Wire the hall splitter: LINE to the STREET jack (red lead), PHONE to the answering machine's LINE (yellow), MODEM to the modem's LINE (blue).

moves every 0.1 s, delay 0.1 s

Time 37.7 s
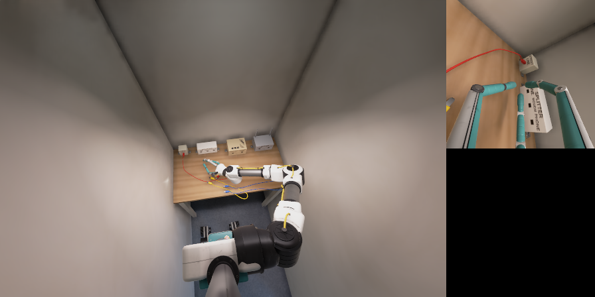C560 R464781386425540553531451582024t500482700i516509700m484509700e585696325

R526498500498475492500
R526498500498475492500
R526499500499475492500
R526498500499475493500
R525498500499475493500
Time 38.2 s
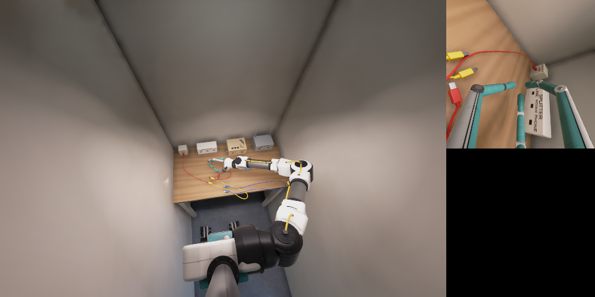C560 R473781385417548528501451587024t500482700i516509700m484509700e592686327

R524498499499475494500
R523497499500474494500
R521498498500474495500
R520497498500474495500
R519498498500475495500
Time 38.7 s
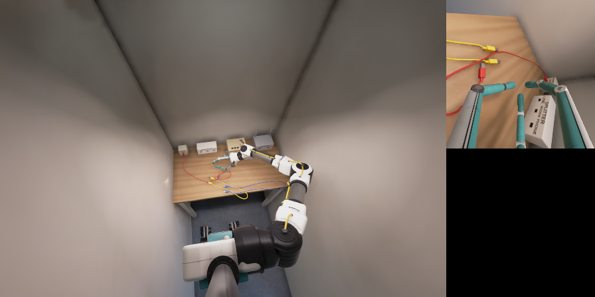C560 R483781383417556496464453581024t500482700i516509700m484509700e591689325

R518498497501475495500
R516498497501474495500e465498518
R515498497501474495500e460498520
R514499496501474495500e456498520
R513501495501475495500e453499518
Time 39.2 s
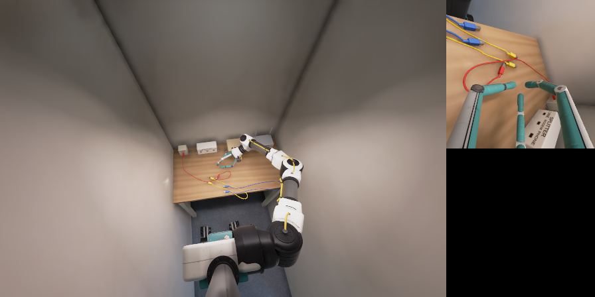C560 R491781381427561470437455563024t500482700i516509700m484509700e581690331

R511502494502475495500e450499517
R507505493502475493500
R502509492501476491500
R499509492501480491500
R499507493
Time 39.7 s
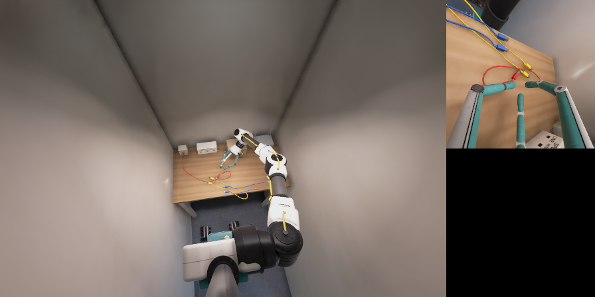C560 R496784377446567449416460537024t500482700i516509700m484509700e562689337

R500502495
R501500497500498498500
hold
R499498498
hold
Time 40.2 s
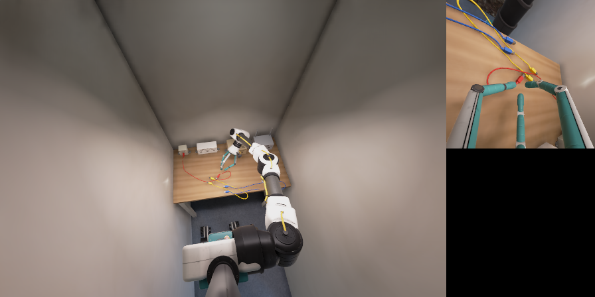C560 R497786376453569445412464530024t500482700i516509700m484509700e553690338

hold
hold
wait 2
R499498497
R498498497
hold
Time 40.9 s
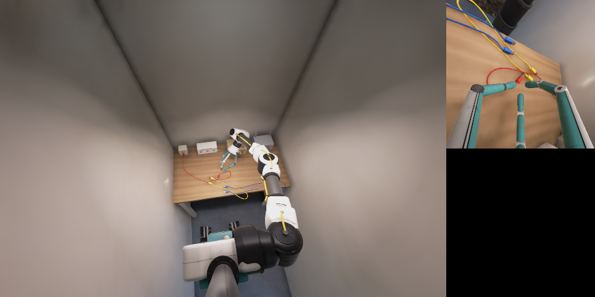C560 R497786376453569445412464530024t500482700i516509700m484509700e553690338

hold
R489505487501500500500
R481512476
R475520468
R475525469
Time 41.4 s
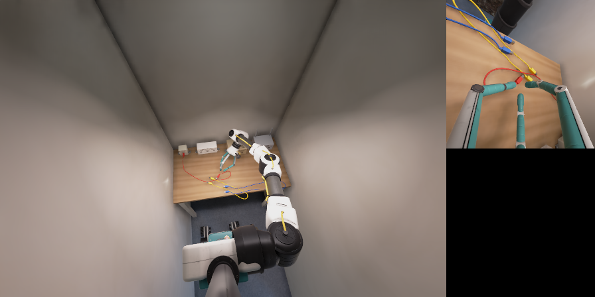C560 R495787375453569445412464530024t500482700i516509700m484509700e556690338

R481525477
R488522487
R495516494e485508497
R499510497
R500505498
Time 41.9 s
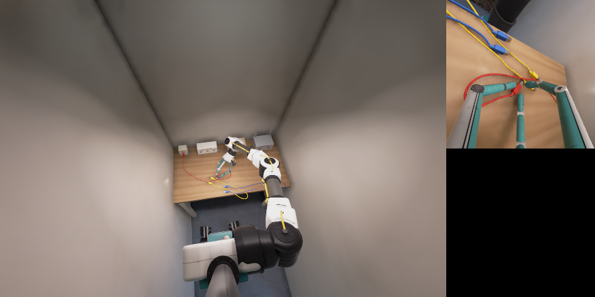C560 R487797366453569445412464530024t500482700i516509700m484509700e555696335

hold
hold
hold
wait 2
Rt500505500i505503499m507496498
hold
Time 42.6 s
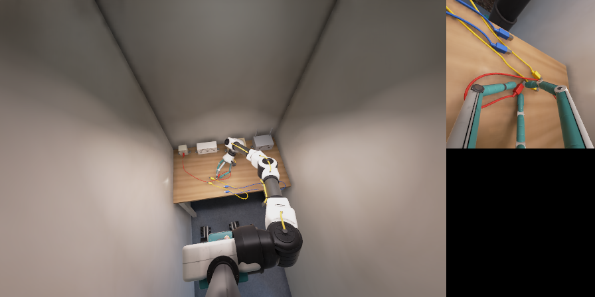C560 R488798366453569446412464530024t500482700i516509700m484509700e554696335

Rt500505500i505503500m507496498
Rt500506500i506503501m506496499
Rt500506499
hold
Rm504494498
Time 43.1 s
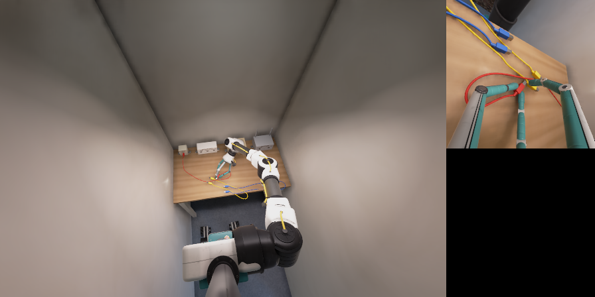C560 R488798366453569446412464530022t500487700i524514700m491507699e554696335

hold
hold
R499497498t500502500i494497500m498499501
R499495498i489494500
R499493498t500502499i489494499
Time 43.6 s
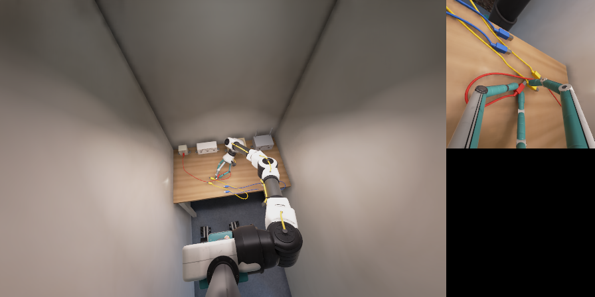C560 R488798366453569446412464530021t500487700i522513700m489508700e554696335

R499491498i489493500
R499488498t500506498i497498498m507495497
R499484499t500511496i493496496m513492494
R500480499t500516495i489494494m519488492
R500478499m517486492
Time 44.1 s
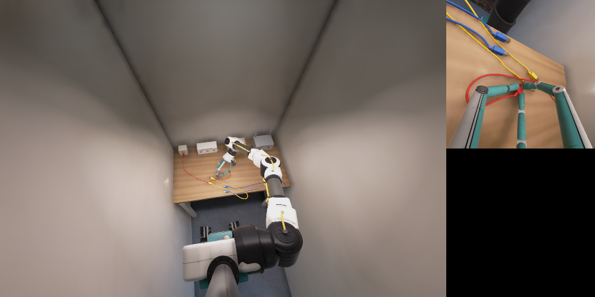C560 R488794366453570446412464530009t500490699i509505697m491509699e557694336

R499482498t500514495i493496497m515484492
Ri495497498m515483493
Rt500511496i497499499m511484494
Rt500509497i500501501m508485496
Ri500501500m508485495
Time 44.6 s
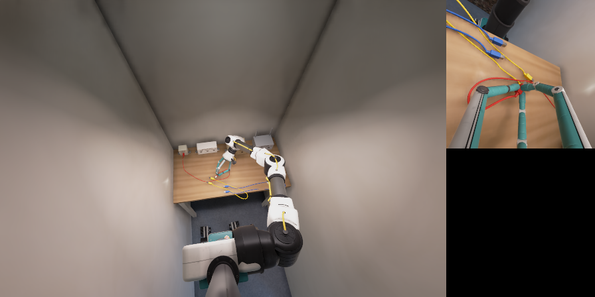C560 R487790366453570446412464530006t500491699i506503696m491510699e561691336

Ri500501500m509484494
Rm510484494
hold
Rt500511496i499500500m511484494
Rt500512496i498498499m511485494
hold
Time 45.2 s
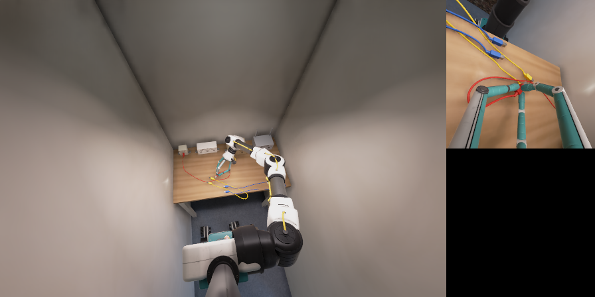C560 R487789366453569446412464530007t500490699i506504696m490508699e561691336

Ri498499499m511484493
R499499499i497499499m512483493
hold
hold
R500499499t500513495i497499499m512483493
